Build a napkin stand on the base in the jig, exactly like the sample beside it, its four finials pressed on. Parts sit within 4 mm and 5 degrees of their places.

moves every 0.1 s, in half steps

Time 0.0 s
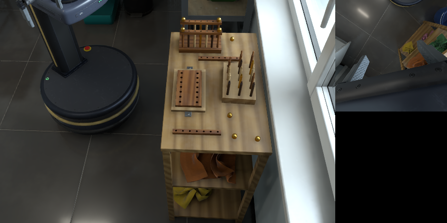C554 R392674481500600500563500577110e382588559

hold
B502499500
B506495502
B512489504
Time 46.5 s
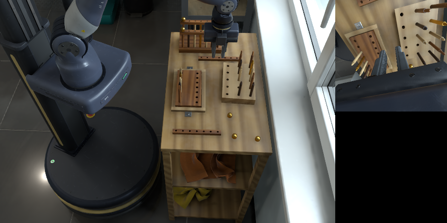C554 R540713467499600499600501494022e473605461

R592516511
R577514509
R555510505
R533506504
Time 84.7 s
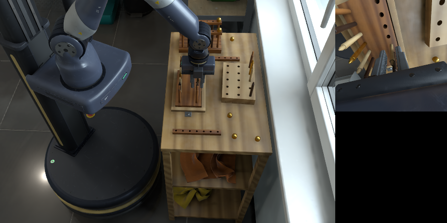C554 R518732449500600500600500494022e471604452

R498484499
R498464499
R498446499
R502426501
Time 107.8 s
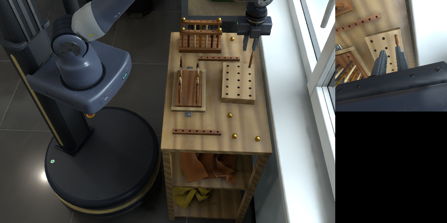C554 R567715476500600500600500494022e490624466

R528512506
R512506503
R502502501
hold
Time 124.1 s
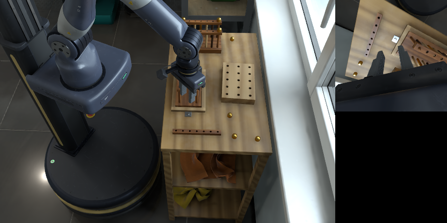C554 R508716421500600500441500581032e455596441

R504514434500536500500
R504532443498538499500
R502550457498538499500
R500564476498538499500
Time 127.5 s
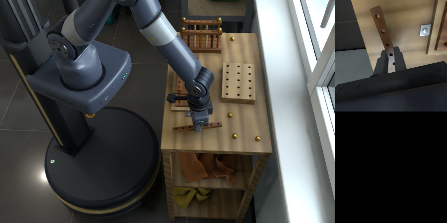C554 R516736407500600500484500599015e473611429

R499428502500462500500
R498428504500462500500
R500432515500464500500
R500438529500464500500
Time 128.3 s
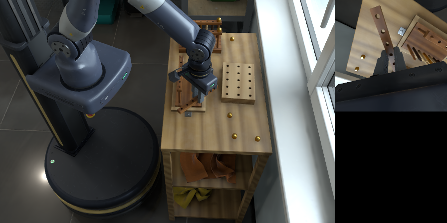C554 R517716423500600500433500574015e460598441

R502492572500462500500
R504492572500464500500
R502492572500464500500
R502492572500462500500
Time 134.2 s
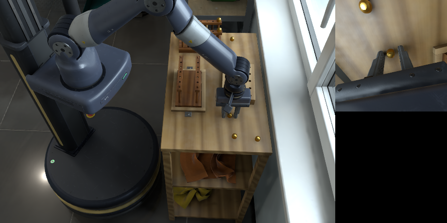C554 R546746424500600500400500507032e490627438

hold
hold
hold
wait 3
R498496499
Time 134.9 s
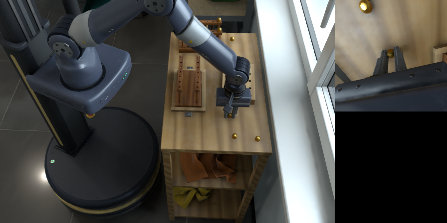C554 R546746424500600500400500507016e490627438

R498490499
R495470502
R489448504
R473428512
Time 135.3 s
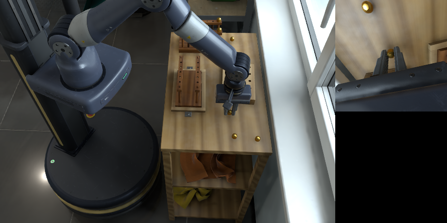C554 R545740425500600500400500507016e488623439

R454420519
R439422527
R429432531
R426436532
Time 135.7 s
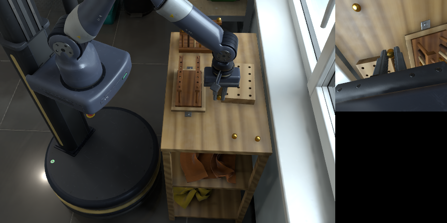C554 R533724430500600500400500507016e474608443

R426438532
R434452529
R445468523
R465490515
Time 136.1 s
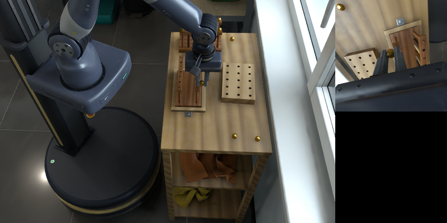C554 R520715436500600500400500507016e460597448

R481506507
hold
hold
R500500500
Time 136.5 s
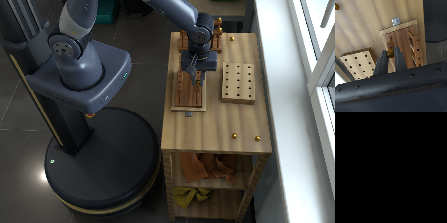C554 R517715437499600500400500507016e460597448

hold
hold
R498498499
R498504499
R498514499
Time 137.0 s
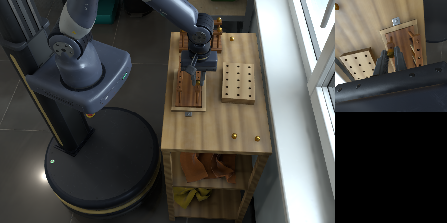C554 R517716437500600500400500507016e460597448

R497520501
R497518501
R498512499
R498506499
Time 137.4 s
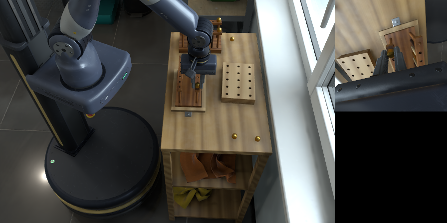C554 R517720437499600500400499507016e462598448

hold
hold
hold
R498498499500500500510
hold
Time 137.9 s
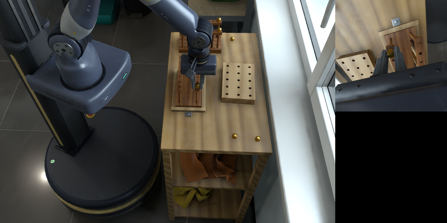C554 R517720437499600500400499507016e463599448

hold
hold
R500496500
R500494500
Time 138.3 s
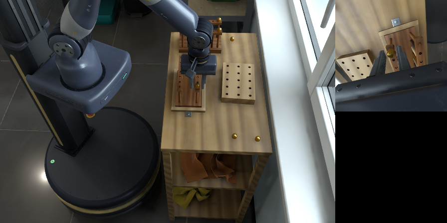C554 R517720437499600500400499507026e462599448

R498484499
R498470499
R498470499
hold
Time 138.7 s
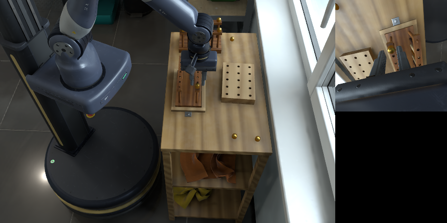C554 R517715437500600500400500507026e459597448

hold
hold
R498498499501500498474
hold
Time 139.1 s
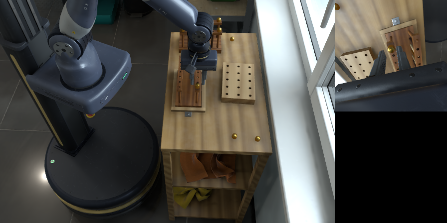C554 R517715437500600500400500507024e459597448

hold
hold
hold
hold
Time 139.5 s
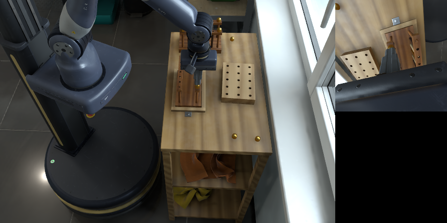C554 R517715437500600500400500507000e459596448

R498504499
R498510499
R498514499
R497516501
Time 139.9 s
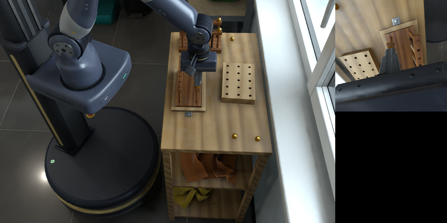C554 R517716437500600500400500507000e460597448

R496522500
R494528499
R494530499
R493530501
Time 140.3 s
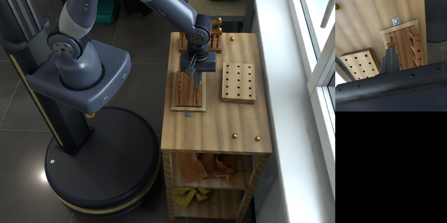C554 R517716437501600500400501507000e460597448

R496522500
R498510499
R498502499
hold
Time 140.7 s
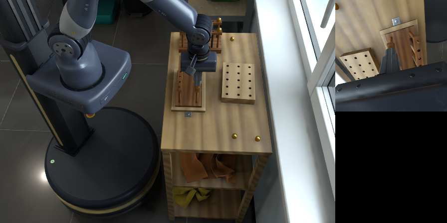C554 R517716437500600500400500507000e460597448

hold
R498488499
R503478495499500502532
R521484474
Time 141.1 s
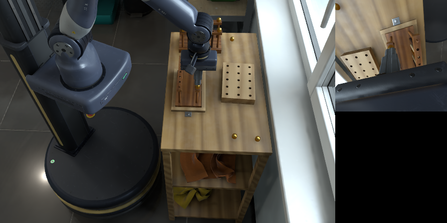C554 R517714437500600500400500507002e459596448

R540502452
R553526436
R556544431
R557552429
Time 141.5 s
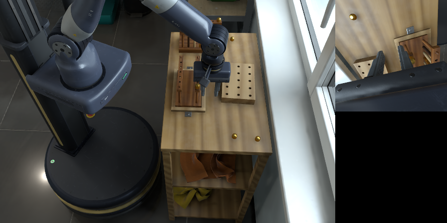C554 R528719425499600500400499507032e469603442

R559552428
R559552430
R556552431
R549548441
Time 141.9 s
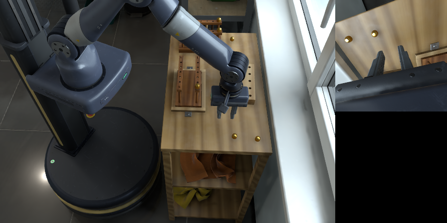C554 R541730410499600500400499507032e481617432

R540542450
R527532466
R513522482
R506512492
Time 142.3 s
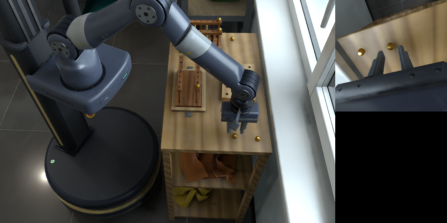C554 R548738402499600500400499507032e487627427

hold
hold
hold
hold
R497520503
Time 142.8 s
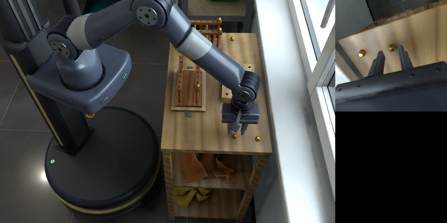C554 R548738402500600500400500507032e487628427

R496540505
R497540503
R497524501
R497510501
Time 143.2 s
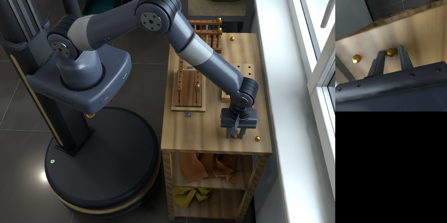C554 R548746402499600500400500507032e490632426

R497502501
R498500499
R498500499501500498468
hold
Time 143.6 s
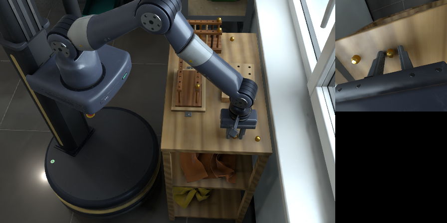C554 R548746402500600500400500507028e490632426

hold
hold
hold
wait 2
R498496499
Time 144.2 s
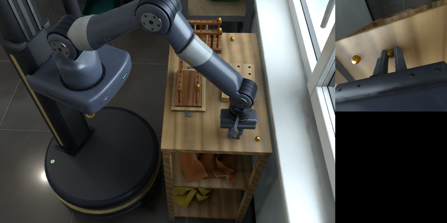C554 R548746402500600500400500507016e490632426

R497492501
R486478511
R469464523
R453452536
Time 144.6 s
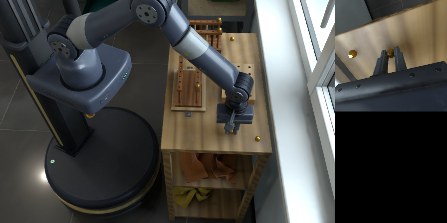C554 R543741405501600500400501507016e487627428

R439450547
R434450553
R431450554
R430450552
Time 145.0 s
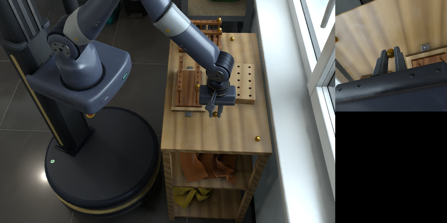C554 R529730417501600500400501507016e477612435

R429448553
R431450554
R431450554
R431450554
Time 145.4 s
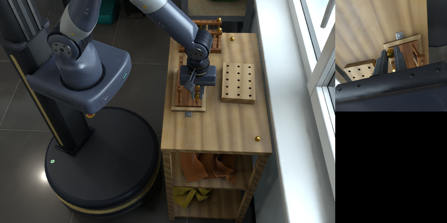C554 R514720428501600500400501507016e463599442

R432452552
R439466547
R452480537
R470498522
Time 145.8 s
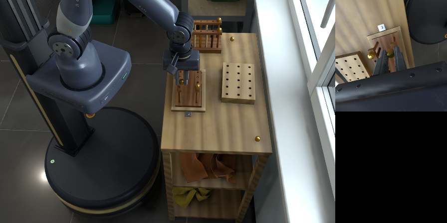C554 R503714438501600500400501507016e449592449

R484510510
R494510504
hold
hold
hold
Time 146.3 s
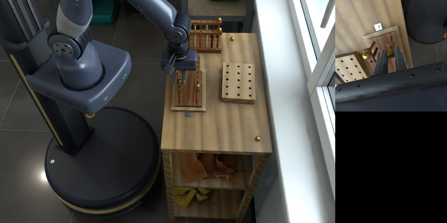C554 R502715439500600500400500507016e449592449

R501508498
R501518498
R500522500
R498518499
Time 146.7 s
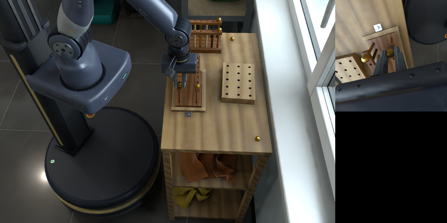C554 R502719439500600500400500507016e452593449

hold
R498502499
hold
hold
R498498499500500500510
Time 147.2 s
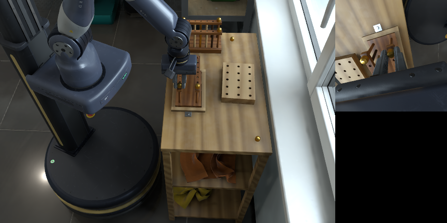C554 R502720438500600500400500507016e453594448

hold
hold
hold
hold
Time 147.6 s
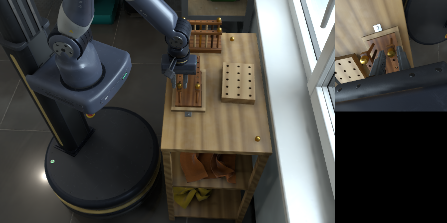C554 R502720438500600500400500507026e453594448

R500496500
R500490500
R498478499
R498468499
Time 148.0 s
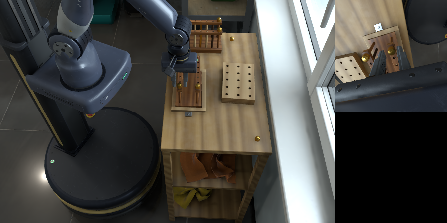C554 R502717438500600500400500507026e451593449

R498476499
hold
hold
R498500499500500500474
hold
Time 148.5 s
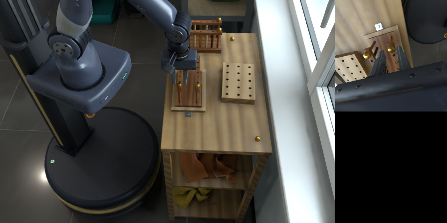C554 R502715438500600500400500507026e449592449

hold
hold
hold
hold
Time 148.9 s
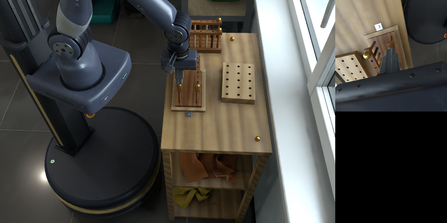C554 R502715438500600500400500507000e449592449

hold
R498506499
R498512499
R498516499
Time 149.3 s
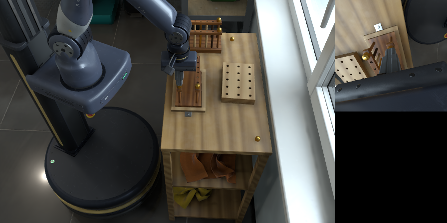C554 R502716438500600500400500507000e450592449

R498516499
R496522500
R493526501
R494526499
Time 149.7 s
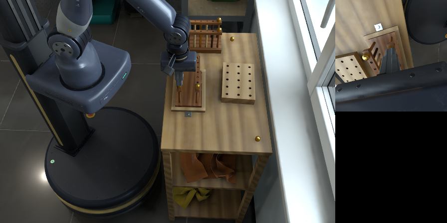C554 R502717438501600500400501507000e450592449

R496524500
R497514501
R500504500
R501502498
